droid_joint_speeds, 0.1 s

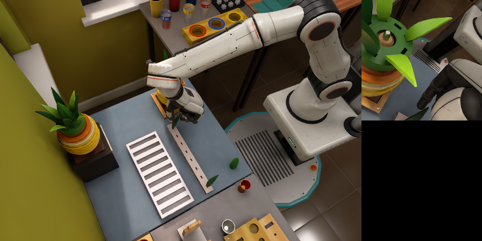R joints 13 29 89 -31 98 135, 578 -138 88, 29 7 -96, -96 0 -29, 12, tips 21 43 176, 22 91 178, 9 62 105, -14 57 94, -30 56 85. Torso joints 461. Base. Camera 793 313 982, -22 -43 -88, -92 39 4

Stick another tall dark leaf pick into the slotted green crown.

[-0.02, 0.08, -0.05, 0.02, -0.04, 0.03, 0.95, 0.000, 0.000, 0.000, 0.004, -0.026, 0.001, 0.000, 0.000, 0.000, 0.000, 0.000, 0.000, 0.000, 0.000, 0.000, 0.000, 0.000, 0.000, 0.00]
